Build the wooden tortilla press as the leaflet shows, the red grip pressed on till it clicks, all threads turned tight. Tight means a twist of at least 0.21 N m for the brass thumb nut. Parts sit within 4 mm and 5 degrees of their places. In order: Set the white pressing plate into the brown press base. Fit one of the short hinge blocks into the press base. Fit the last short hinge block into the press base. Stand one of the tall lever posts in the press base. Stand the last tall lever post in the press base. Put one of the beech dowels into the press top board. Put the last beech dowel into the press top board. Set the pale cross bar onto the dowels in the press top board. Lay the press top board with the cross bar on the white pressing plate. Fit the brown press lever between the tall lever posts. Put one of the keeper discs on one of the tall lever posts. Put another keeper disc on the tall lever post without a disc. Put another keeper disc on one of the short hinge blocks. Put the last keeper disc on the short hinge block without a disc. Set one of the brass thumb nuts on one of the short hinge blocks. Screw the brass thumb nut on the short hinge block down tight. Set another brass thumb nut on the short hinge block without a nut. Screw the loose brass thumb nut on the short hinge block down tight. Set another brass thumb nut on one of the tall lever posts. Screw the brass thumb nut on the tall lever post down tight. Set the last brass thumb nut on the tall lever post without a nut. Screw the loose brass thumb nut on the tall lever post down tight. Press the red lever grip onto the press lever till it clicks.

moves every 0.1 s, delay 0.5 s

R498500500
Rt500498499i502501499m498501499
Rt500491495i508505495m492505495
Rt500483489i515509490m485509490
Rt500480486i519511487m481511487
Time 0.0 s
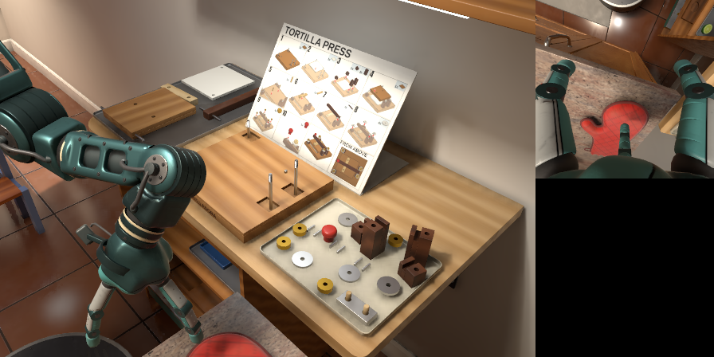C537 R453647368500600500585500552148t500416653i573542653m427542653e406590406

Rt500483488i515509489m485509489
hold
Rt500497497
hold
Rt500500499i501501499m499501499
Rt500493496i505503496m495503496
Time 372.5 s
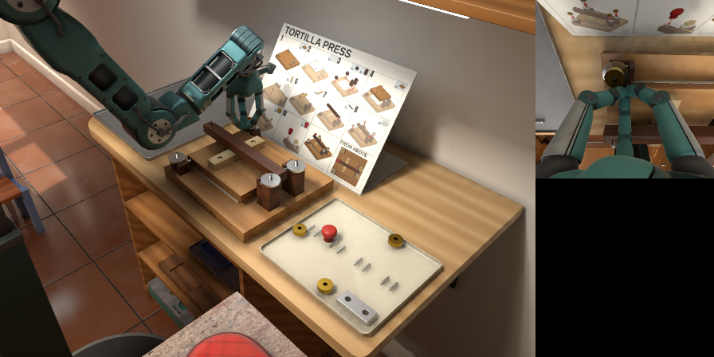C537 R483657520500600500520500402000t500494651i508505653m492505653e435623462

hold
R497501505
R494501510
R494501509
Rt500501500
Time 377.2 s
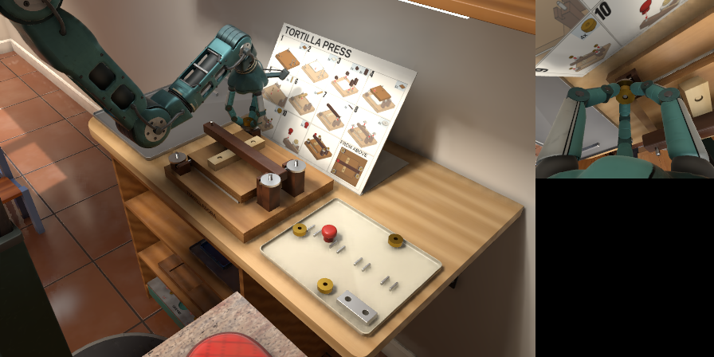C537 R485659526499600500459500409021t500483651i516509651m481511652e431624464

Ri468483476
Ri468483476
Rt500518490i474487484m528484483
Rt500506497i491495496m510494496
Rt500499500i501500500m500500501
Rt500499500m499500500
Rt500498500i501500499m499501499
Rt500498500i500500499m499501499
Rt500494500i503502499m496503499
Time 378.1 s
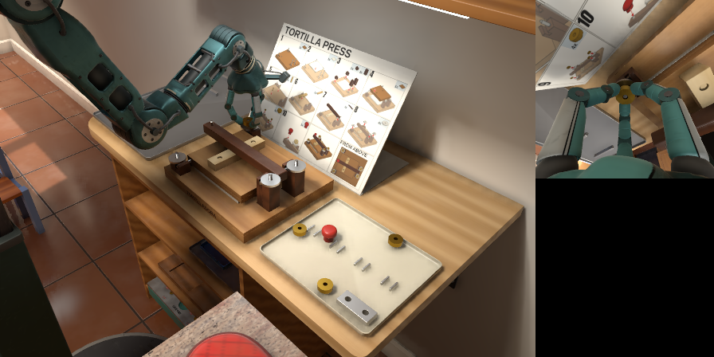C537 R485659526500600500446500416022t500483651i516509652m481511653e429624464

Rt500490501i508504500m493504500
Rt500491501i508505500m495503500
Rt500494501
Rt500497500i502501500
hold
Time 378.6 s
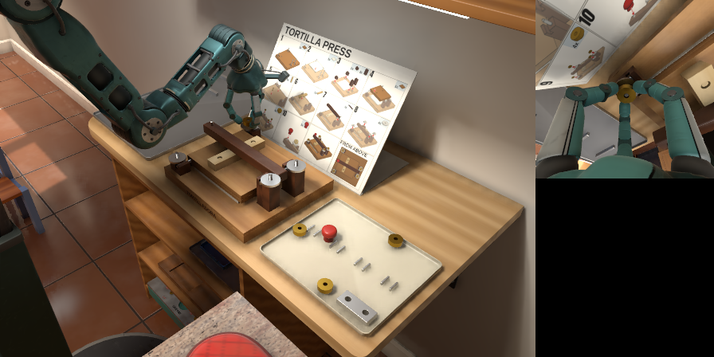C537 R485658527500600501445501416029t500480651i520512652m479512653e429624464

Rt500499500
hold
R499498499
R500489498
R502481495500501500500
R511480484500503500500
R522485471500505500500
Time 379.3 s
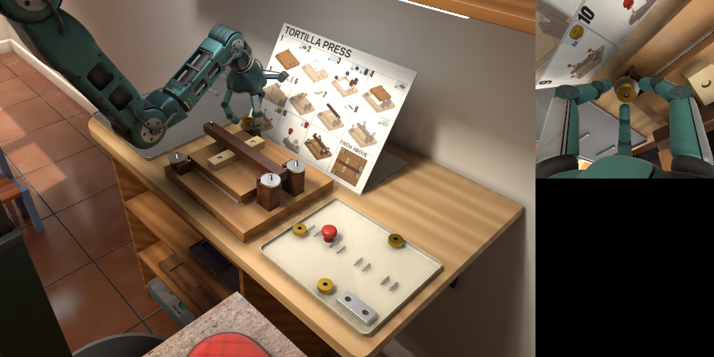C537 R484658527500600500445501416046t500469652i528516652m473515653e429624464

R530489461500507501500
R533492457500508501500
R534492456499508500500
R534492456499508500500
R534492457500508500500
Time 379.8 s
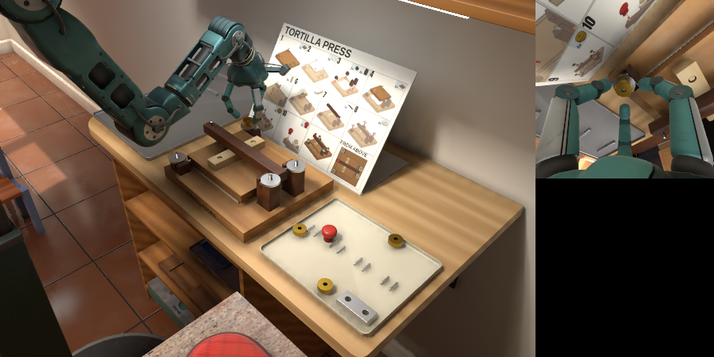C537 R486652524500600500444501417046t500469652i528516652m473515653e431623465

R534493457500508500500
R534493456500508499500
R534492456500508499500
R534492456500508500500
R534491456499508500500
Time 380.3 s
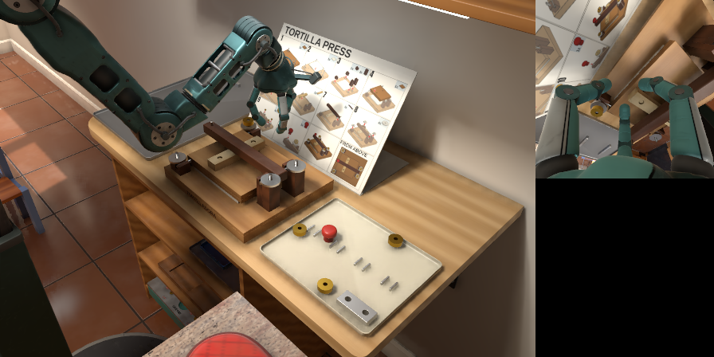C537 R505647501499600500432500426046t500469652i528516652m473515653e441621456

R534492456499508500500
R533492456500508499500
R533492456500508499500
R534491456500508499500
R533491456500508500500
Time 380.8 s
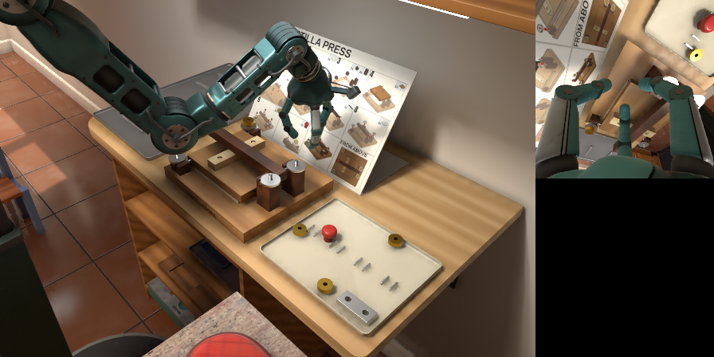C537 R522643481500600501423500436046t500469652i528516652m473515653e450618450

R533492457500508500500
R532492457500508499500
R531492458500507499500
R526493463500506499500
R520494471500505499500
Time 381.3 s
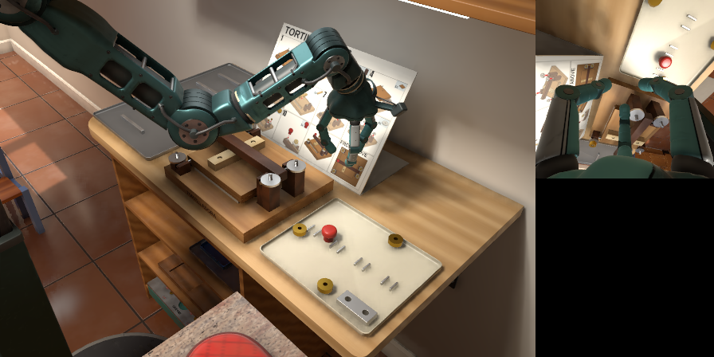C537 R540639459500600500415500447046t500469652i528516652m473515653e462609441

R513496480499504499500
R507496487499503499500
R501498493
R498499497
hold
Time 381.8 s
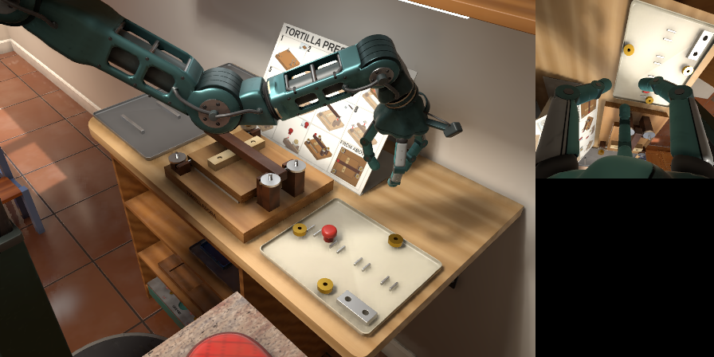C537 R557635438499600501409499459046t500469652i528516652m473515653e474594431

hold
hold
hold
R496500500
hold
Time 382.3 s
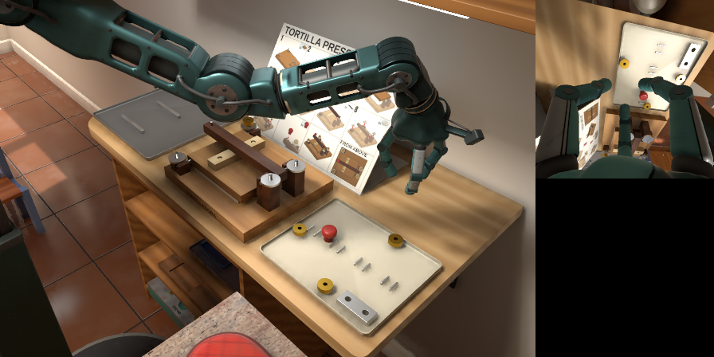C537 R562634431500600500407500463046t500469652i528516652m473515653e478587428

R496500500
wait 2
R496501500
R496506499e508492507
R496514499e508500507
R496521499e508506507
R497525500e507507508
R497524500e507507507
R496523499e507507507
R496520499e507507507
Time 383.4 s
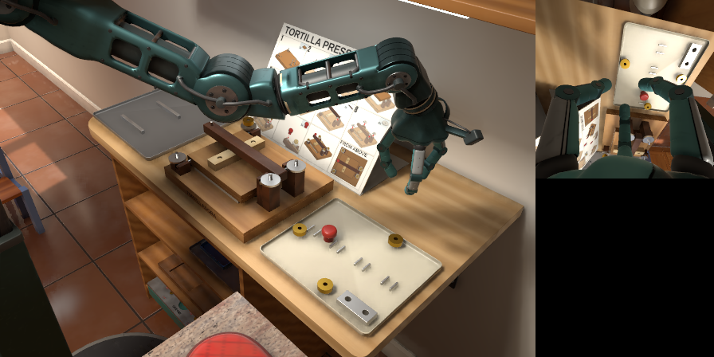C537 R562635432500600500407500463046t500469652i528516652m473515653e478588428

R496520499e507507507
R496519499e508507507
R496520499e507507507
R496519499e507506507
R496518500e508506507
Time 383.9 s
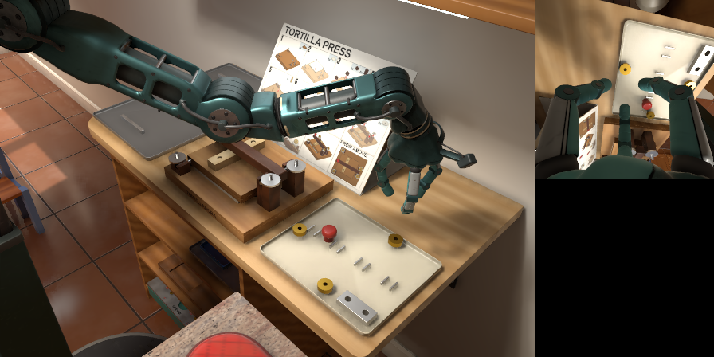C537 R562647432500600500407500463046t500469652i528516652m473515653e478599428

R496519500e508506507
R497519500e508506507
R497517499e508507507
R496511499e508504507
Re507497506
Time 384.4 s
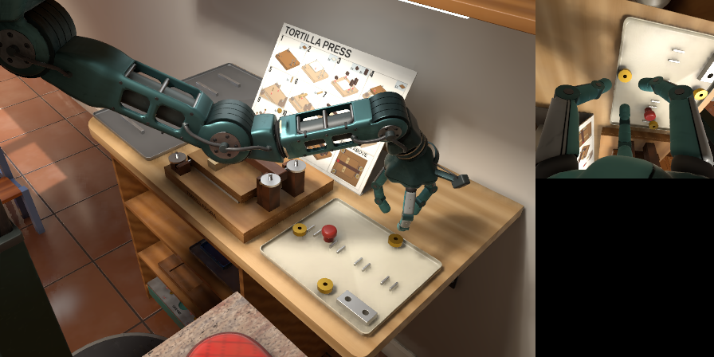C537 R562658432500600500407500463046t500469652i528516652m473515653e478609428

hold
hold
hold
hold
Rt500504500i497498500m504498500
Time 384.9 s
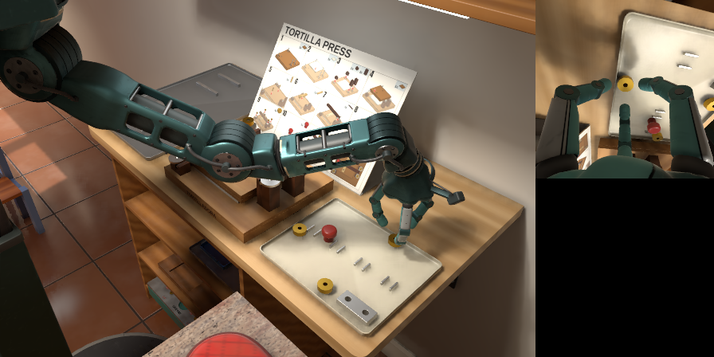C537 R562666432500600500407500463046t500469652i528516652m473515653e478619428

Rt500505500i492496500
Rt500505500i491495500m504497500
Rt500505500i496498500m505497500
Rt500505500i496498500
Rt500502499i498499499m502499499
Rt500505498i493496497m506496497
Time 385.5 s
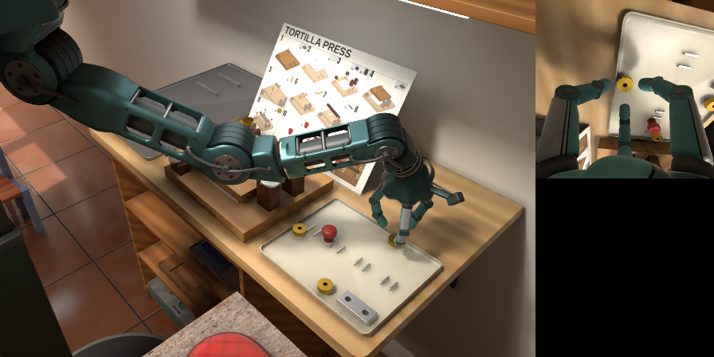C537 R562666432500600500407500463045t500470652i527516652m474515653e478619428

Rt500501500i499500500m501499500
Rt500503500i496498499m505497499
Rt500505498i494496497m507496497
Rt500499501i502501501m499501501
hold
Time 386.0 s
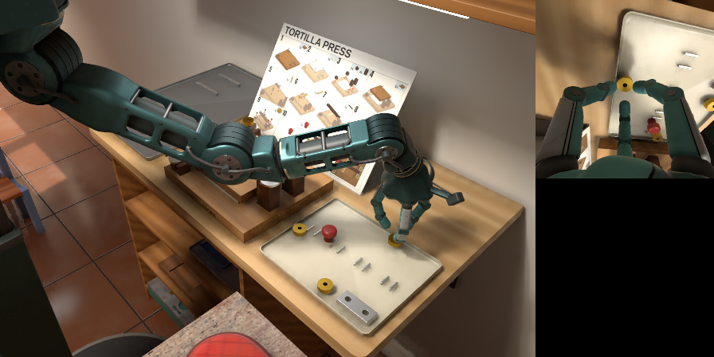C537 R562666432500600500407500463029t500477652i519511652m480512652e478620428

R497502499
R497509499
R496515498501500500500
R494514497
R492509496
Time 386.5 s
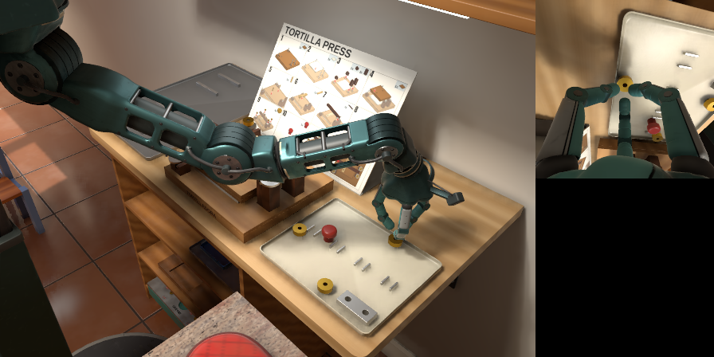C537 R562666432500600500407500463016t500482651i513508650m487508650e478620428

R491503495
R490502494
R491500494
R491501494
R491501493
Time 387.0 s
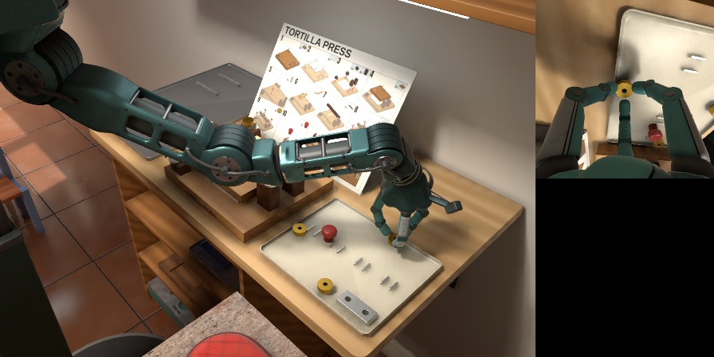C537 R562671431499600500407499463026t500479653i518511652m482511652e477620428

R492500494
R494500496t500501499
hold
hold
Rt500501500
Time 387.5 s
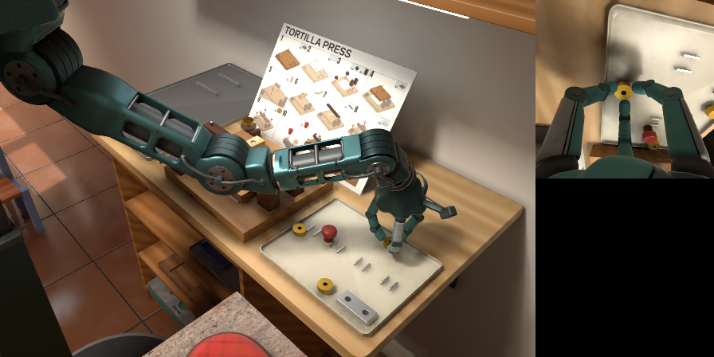C537 R559672429500600501407500463026t500478653i518511652m481511653e475625427

Rt500496500i504502500m496502500
Rt500494500i505503500m495503500
hold
Rt500498500
R498501500
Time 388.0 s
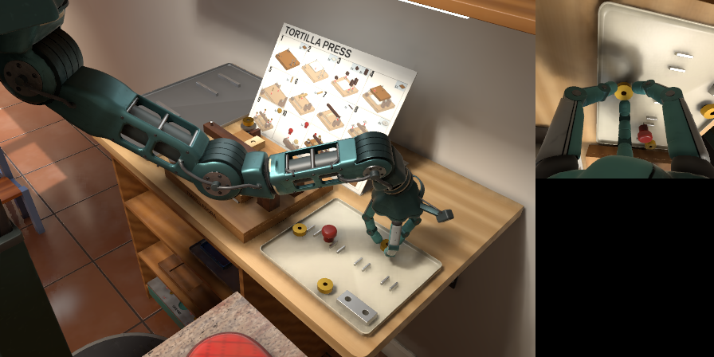C537 R557672427500600501407500463026t500478652i518511652m481511653e474626426

R498505500
R498508501
hold
R497502500499500499500
R497500499
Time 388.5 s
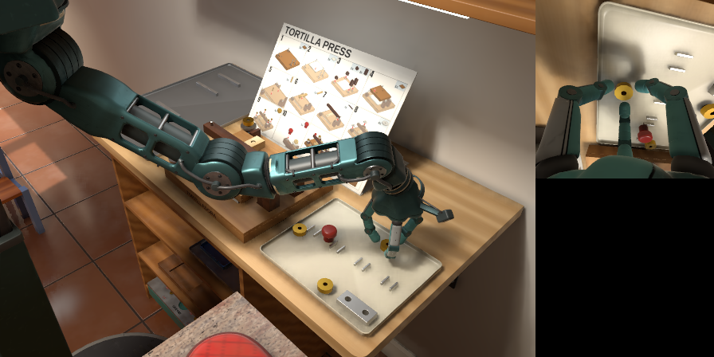C537 R557672427500600501407500463037t500473652i523513652m477514653e474626426

hold
Rt500503500i497498500m503498500
Rt500504500i496498500m504498500
Rt500504500
Rt500504500i496498500m504498500
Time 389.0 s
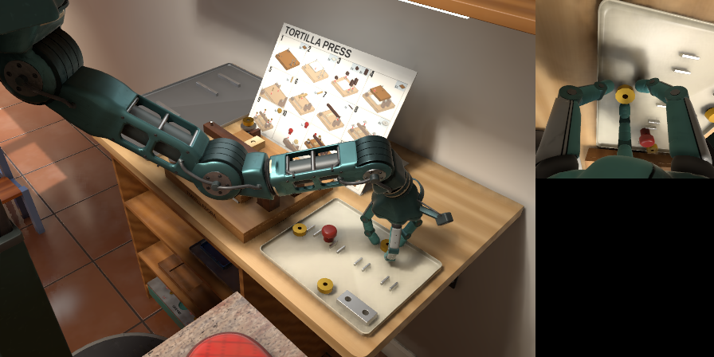C537 R558674428500600500407500463037t500473652i523513652m476514652e473627426

Rt500504500i496498500m504498500
Rt500504500i496498500m504498500
Rt500501500i499499500m501499500
Rt500504498i494497497m506497497
Rt500508496i489494494m510494494
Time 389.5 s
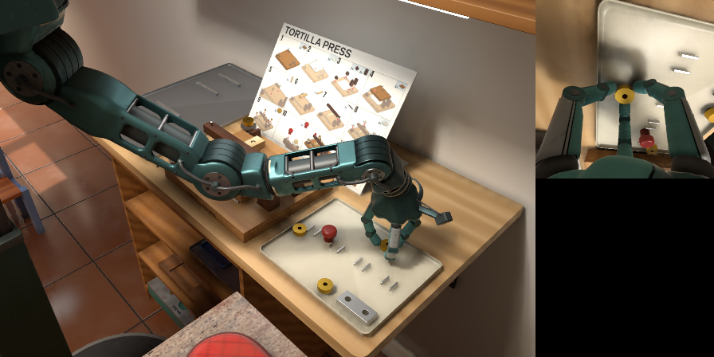C537 R557674428500600500407500463029t500477652i520512652m480512652e473627426

Rt500509495i487493493m513493493
Rt500509496i488493494m512493494
hold
Rt500508497
hold
R498498499
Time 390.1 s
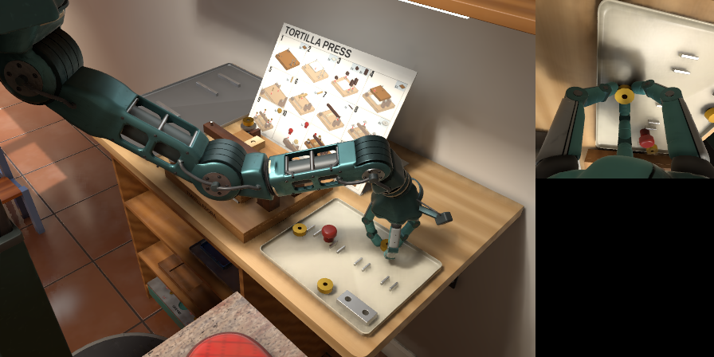C537 R558674428500600500407500463024t500480652i518510652m482510652e473627426

R498493499
R497489500
R497488500
R497490499
R498493499
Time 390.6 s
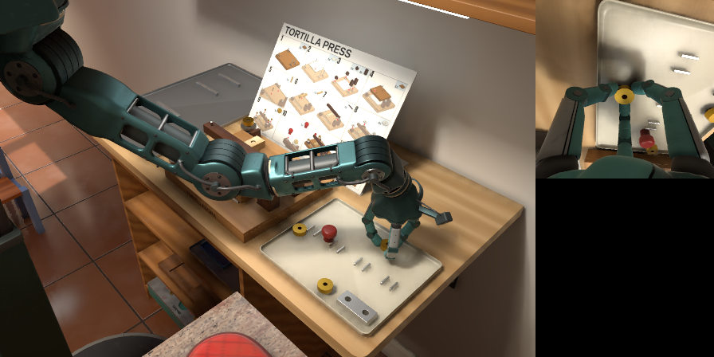C537 R558674428500600500407500463024t500480652i517510652m482510652e473627426

hold
hold
R492497500
R485493500
R480489500
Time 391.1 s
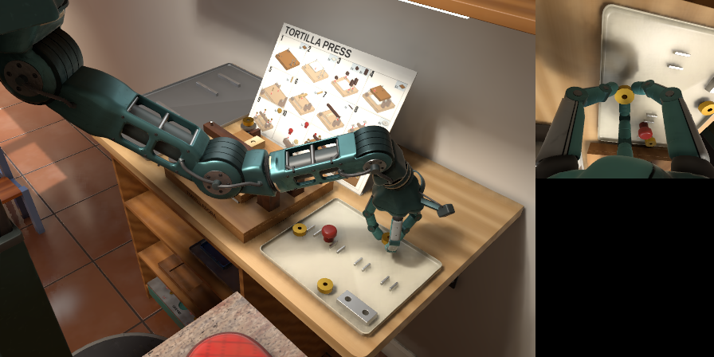C537 R558669428500600500407500463024t500480652i517510652m482510652e474626426

R479487500
R481489501
R485493500
R491496500
hold
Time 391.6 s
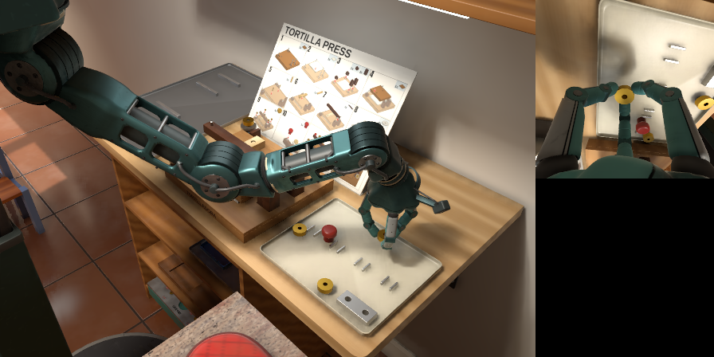C537 R554667428500600499407500463024t500480652i517510652m482510652e473628426

hold
R499500499
hold
hold
hold
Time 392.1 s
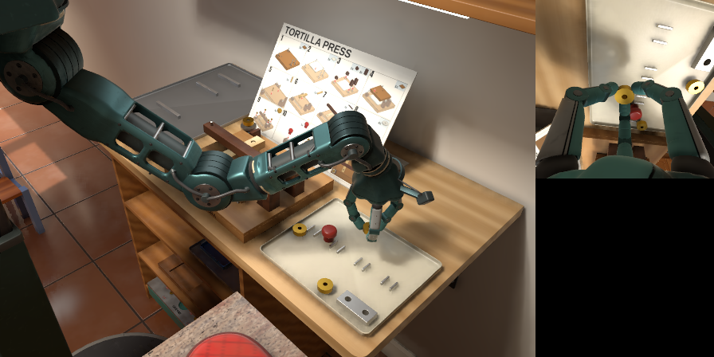C537 R547663429500600500407500463024t500480652i517510652m482510652e469633427

R499500498
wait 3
R498499500
R498497500e506490507
R498491499e506484507
R498485499e506478507
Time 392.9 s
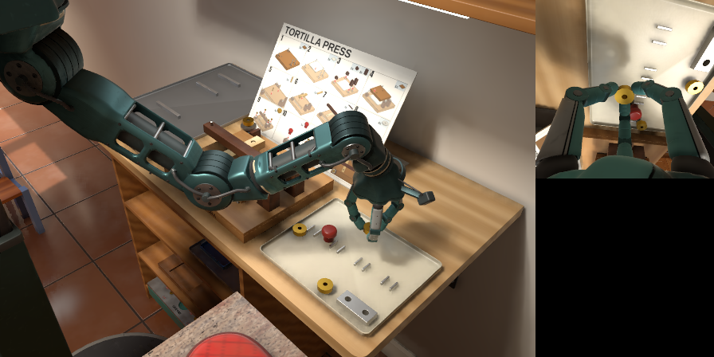C537 R548663428500600500407500463024t500480652i517510652m482510652e469633427

R498479499e507473507
R498475499e508470507
R499473499e508469507
R498476499e507470507
R498478499e506471507
R498479499e506471507
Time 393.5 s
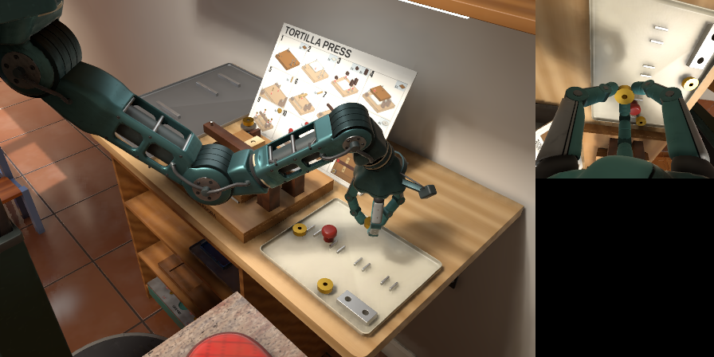C537 R548658428500600500407500463024t500480652i517510652m482510652e469630427

R498479499e507471507
R498478499e507471507
R498480499e506472507
R499480499e506471508
R498479499e507470508
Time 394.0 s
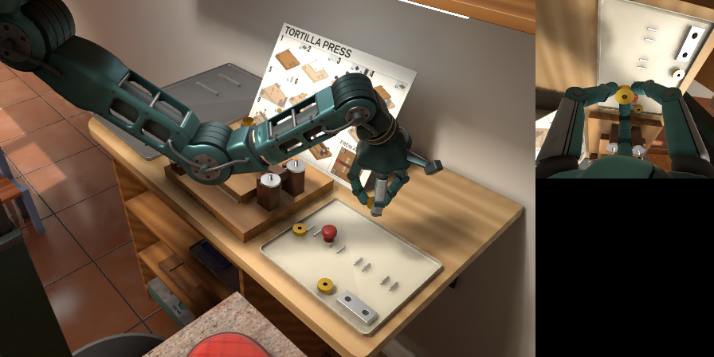C537 R548645428500600500407500463024t500480652i517510652m482510652e469618426

R498477499e507470508
R498478499e507471508
R498480499e507472508
R498481499e507472508
R498482499e506472508
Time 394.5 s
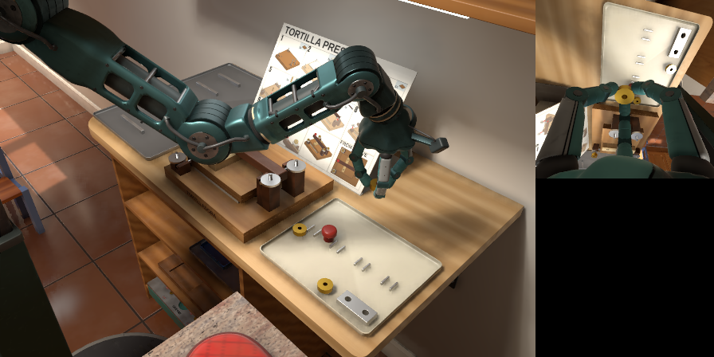C537 R548635428500600500407500463024t500480652i517510652m482510652e469607426

R498485499e505473508
R498491499e506480508
hold
hold
hold
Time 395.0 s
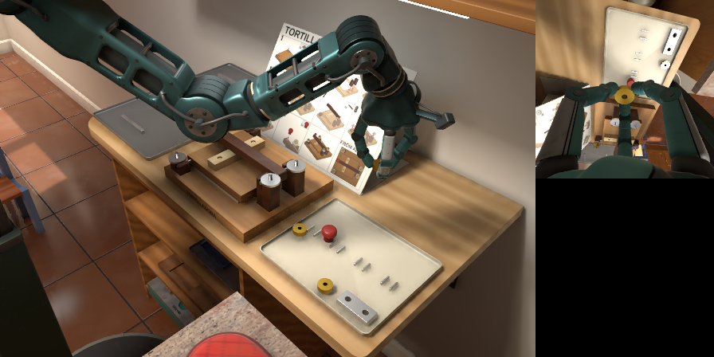C537 R548624428500600499407500463024t500480652i517510652m482510652e469596426

hold
hold
R491505508501497500500
R482511518501494501500
R474518527500490501500
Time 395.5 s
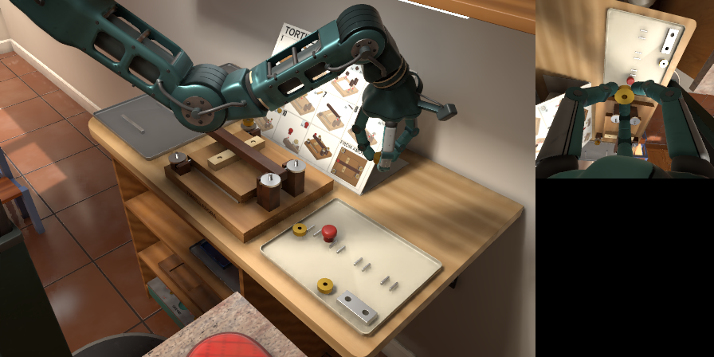C537 R548621428500600500407500463024t500480652i517510652m482510652e469591426

R469520532500488501500
R464521535500486501500
R462520534500486501500
R460520531500486501500
R458519529500485502500
R456517528501485502500
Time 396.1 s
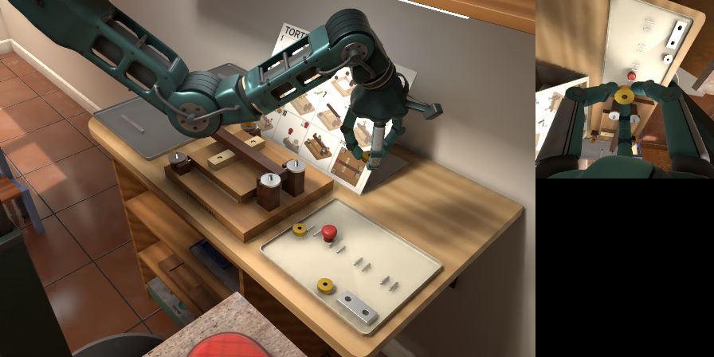C537 R542624435500600500411500455024t500480652i517510652m482510652e465596429

R455515526501485501500
R453513523500485501500
R451512521500485501500
R450511519500485501500
R449509517500485501500i489494495m511492495
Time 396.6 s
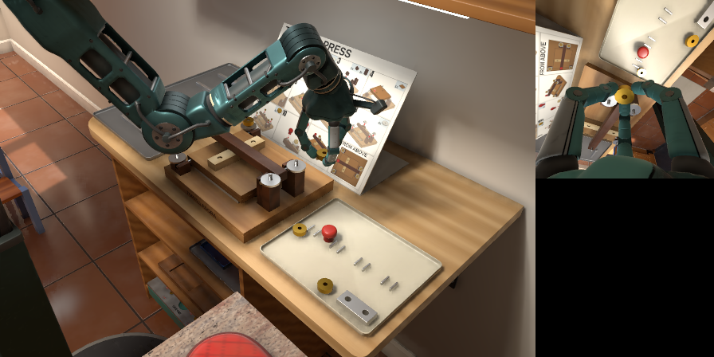C537 R523635453498600499425498434024t500480652i517510652m482510652e450609437

R448507515500484501500m511492495
R448507514500482501500m511492495
R448507516501478501500m511492494
R449507518501475501500
R450508520501471500500m511492494
